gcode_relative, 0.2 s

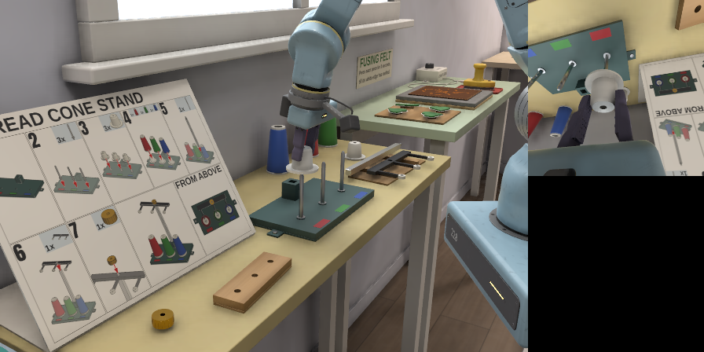R 444 -120 146, 15 -9 -98, 54 84 1, 33. Camera 504 806 420, 0 -95 -32, -100 0 -1

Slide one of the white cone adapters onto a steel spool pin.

G91 G1 X0.7 Y-0.5 Z-8.9 A0.5 B-0.4 C0.0 S29.2
